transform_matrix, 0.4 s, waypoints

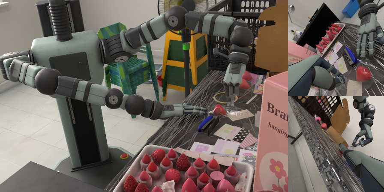R 451 358 741, 2 46 -89, 19 87 46, 24, tips 47 87 62, 22 118 85, 4 129 85, -15 122 82. L 515 494 845, 0 0 -100, -76 65 0, 0, tips 12 -28 105, 14 -40 104, 5 -38 53, -9 -36 47. Camera 1312 36 1336, -87 19 -46, 25 96 -9
right matrix: -0.981 0.192 0.016 0.451 0.177 0.868 0.464 0.358 0.075 0.458 -0.886 0.741; gripper: 0.024; thumb: 0.047 0.087 0.062; index: 0.022 0.118 0.085; middle: 0.004 0.129 0.085; ring: -0.015 0.122 0.082
left matrix: -0.652 -0.758 0.004 0.515 -0.758 0.652 0.004 0.494 -0.005 0.000 -1.000 0.845; gripper: 0.000; thumb: 0.012 -0.028 0.105; index: 0.014 -0.040 0.104; middle: 0.005 -0.038 0.053; ring: -0.009 -0.036 0.047

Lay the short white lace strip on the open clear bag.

right matrix: -0.981 0.192 0.014 0.451 0.177 0.868 0.464 0.358 0.077 0.458 -0.885 0.740; thumb: 0.046 0.087 0.063; index: 0.022 0.120 0.081; ring: -0.015 0.121 0.082
left matrix: -0.680 -0.733 0.005 0.518 -0.733 0.680 0.009 0.498 -0.010 0.002 -1.000 0.846; thumb: 0.014 -0.045 0.099; index: 0.017 -0.025 0.098
